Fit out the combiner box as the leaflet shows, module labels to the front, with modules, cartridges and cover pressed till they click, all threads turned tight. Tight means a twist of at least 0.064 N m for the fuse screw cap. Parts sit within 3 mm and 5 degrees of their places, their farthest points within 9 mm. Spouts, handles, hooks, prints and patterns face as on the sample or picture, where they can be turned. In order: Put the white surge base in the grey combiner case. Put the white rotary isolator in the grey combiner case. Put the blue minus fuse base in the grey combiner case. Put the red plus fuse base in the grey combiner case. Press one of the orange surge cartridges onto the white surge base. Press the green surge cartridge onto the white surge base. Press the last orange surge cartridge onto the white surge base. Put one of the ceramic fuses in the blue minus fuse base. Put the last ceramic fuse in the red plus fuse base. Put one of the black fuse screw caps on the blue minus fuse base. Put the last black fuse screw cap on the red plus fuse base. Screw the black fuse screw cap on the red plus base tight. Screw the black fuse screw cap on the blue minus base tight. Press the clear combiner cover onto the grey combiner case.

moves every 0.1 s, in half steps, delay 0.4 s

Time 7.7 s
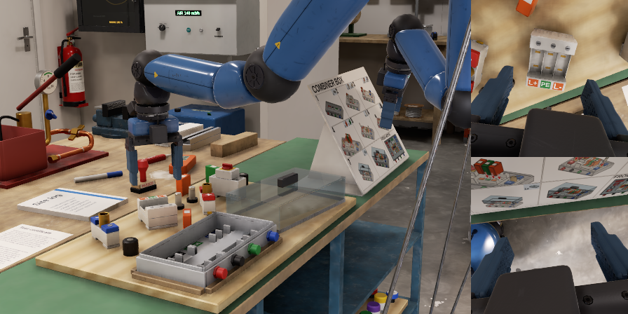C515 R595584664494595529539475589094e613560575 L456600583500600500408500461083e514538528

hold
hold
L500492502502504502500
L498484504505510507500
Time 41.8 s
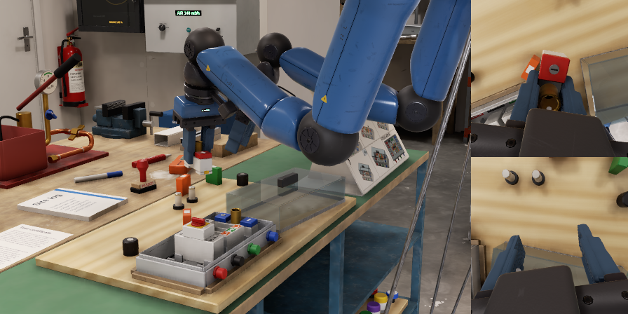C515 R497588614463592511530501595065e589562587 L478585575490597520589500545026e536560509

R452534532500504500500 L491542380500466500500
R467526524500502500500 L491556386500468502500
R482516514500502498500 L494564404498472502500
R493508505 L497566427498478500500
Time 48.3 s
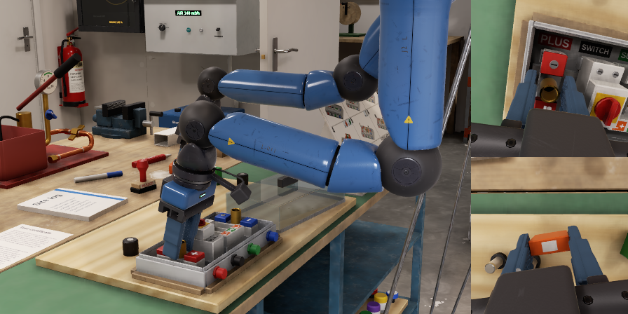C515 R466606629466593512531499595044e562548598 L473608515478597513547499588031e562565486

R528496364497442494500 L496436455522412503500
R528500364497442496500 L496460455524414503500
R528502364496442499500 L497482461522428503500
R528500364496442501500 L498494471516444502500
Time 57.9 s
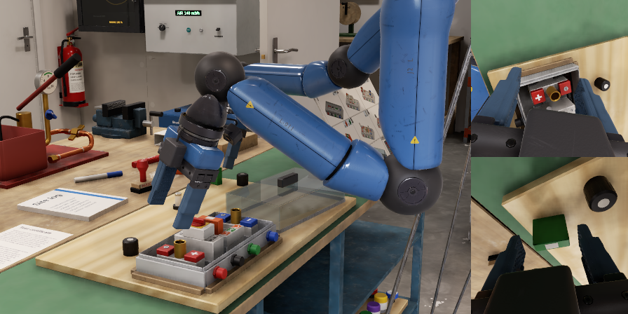C515 R485610657473593473570500429065e562545622 L471588498463593505440472575065e563572487

hold
R500500500500500500460
R500500500500500500460
R500500500500500500460
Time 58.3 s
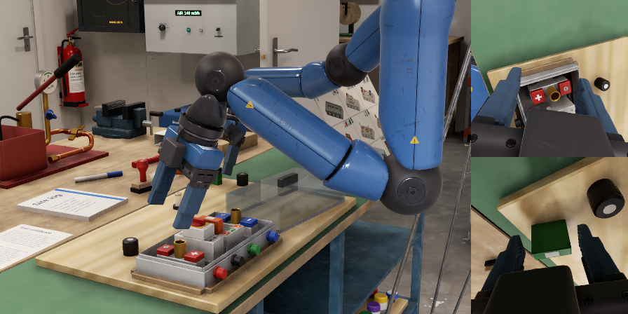C515 R484614656473593473571500429065e560544622 L471588498463593505440472575065e563572487

hold
R500500498500500500460
R500498498500500500490
R500498500500500500490
R500500500500500500490
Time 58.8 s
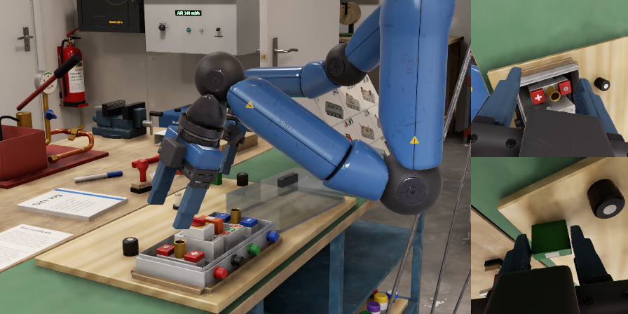C515 R484614656474593473571500429045e560544623 L471588498463593505440472575065e563572487

hold
hold
hold
hold
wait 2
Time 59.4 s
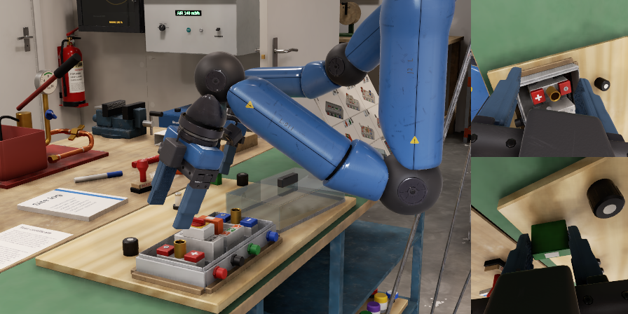C515 R484614656474593473571500429044e560544622 L471588498463593505440472575065e563572487

R502498500
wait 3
R500494498 L500496498
R500482500e500486498 L500482498e502484500
R500466500e500466498 L500466500e502466500
R500452500e500458498 L500454500e500458500
R502450498e502462498 L502450500e498458500
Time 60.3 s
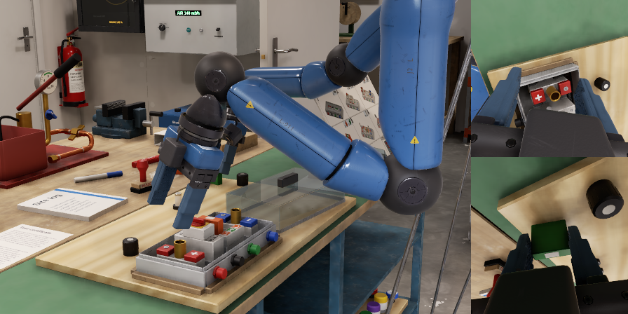C515 R484614656474593473571500429044e561544622 L471588498463593505440472575065e563572487

R500452500e500460498 L500452500e498460500
R500462500e498458500 L500464500e504460501
R500478500e498464502 L500480500e510466499
R500494500
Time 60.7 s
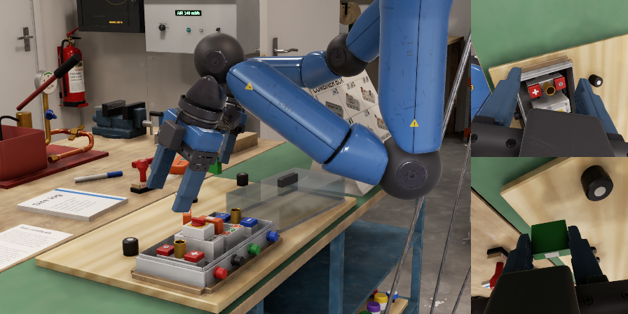C515 R484606656474593473571500429044e561538622 L471580497463593505440472575065e562566487

hold
hold
hold
hold
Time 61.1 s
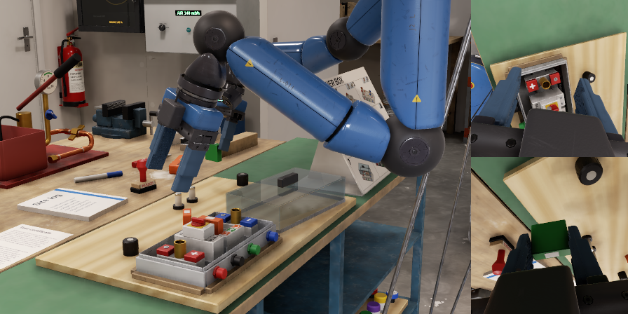C515 R484599656474593473571500429044e561529622 L471573498463593505440472575065e562558487

R501486496
R500472488
R501462464500498500500
R504462436500496498500
R504474406500494500500
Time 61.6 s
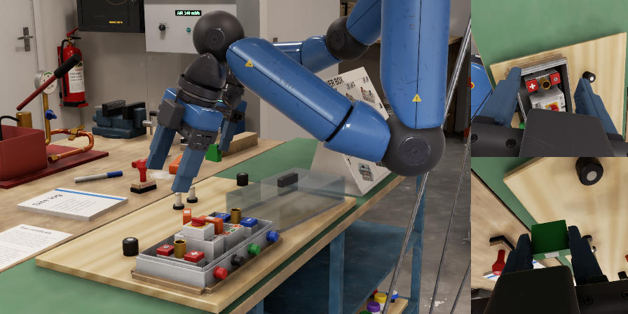C515 R484599656474593473571500429044e561529622 L471573498463593505440472575065e563557487

R505490380500492500500
R505500370500490500500
R505502368498490500500
R505502368498490500500
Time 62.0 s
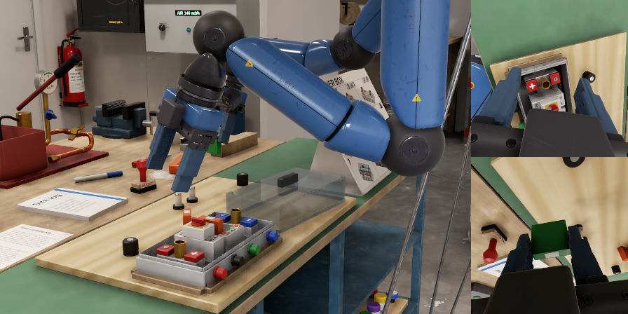C515 R485592649474593473572500430044e564535616 L471573498463593505440472575065e563557487

R507500368500490500500
R507500368500492500500
R505500368498492500500
R505500368498490500500
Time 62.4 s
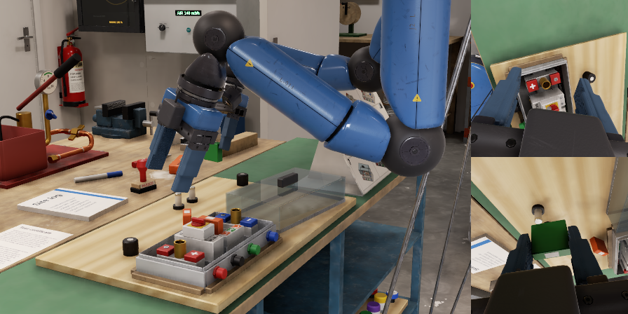C515 R485591624476593473576501435044e571545601 L471573497463593505440472575065e562557487

R505500368498490500500
R505500368498492500500
R505502370500492500500
R504510375500490500500
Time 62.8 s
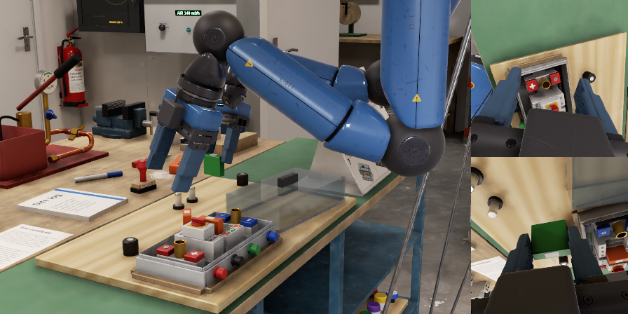C515 R487591591478593471580500441044e576550589 L471573498463593505440472575065e562557487

R505520386498492500500
R503530416498494502500
R503536446
R501528474
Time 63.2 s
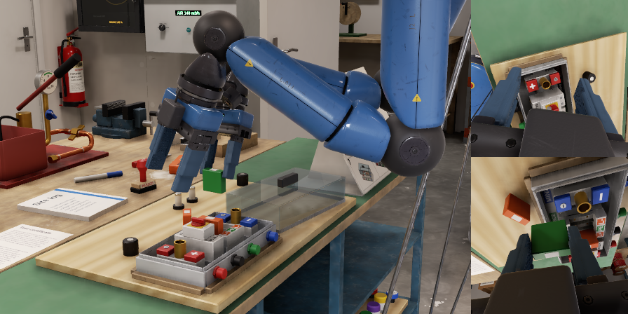C515 R488591565480593469584500445044e578551580 L471573498463593505440472575065e563557487

R501516492
hold
hold
hold
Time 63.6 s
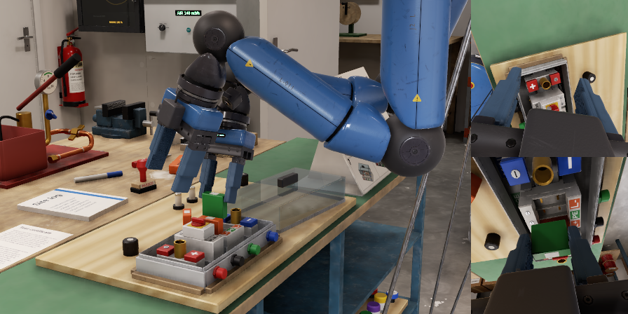C515 R489597543481593468587500450044e578551575 L471573497463593505440472575065e563557487

hold
R500502500500498500500
R502506500
R502512502
R502518502
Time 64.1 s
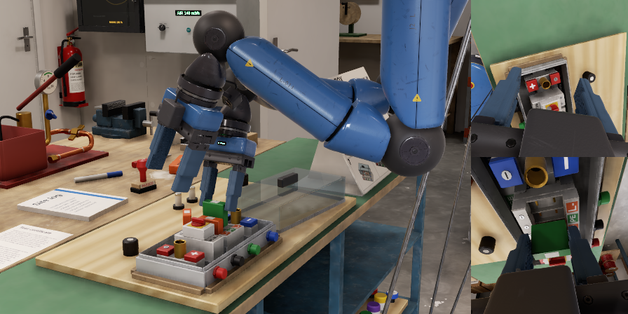C515 R489600541481593468587500450044e579551575 L471573498463593505440472575065e563557487

R500522500500500500500
R500526500
R500526500
R500532502
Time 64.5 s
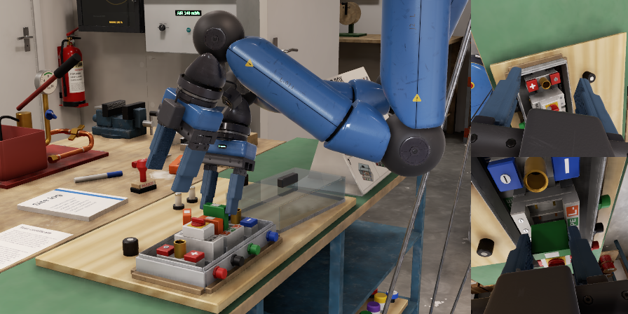C515 R489602541482593467587500451044e579551575 L471573498463593505440472575065e563557487

R500536500
R500540500
R500538500
R500538500
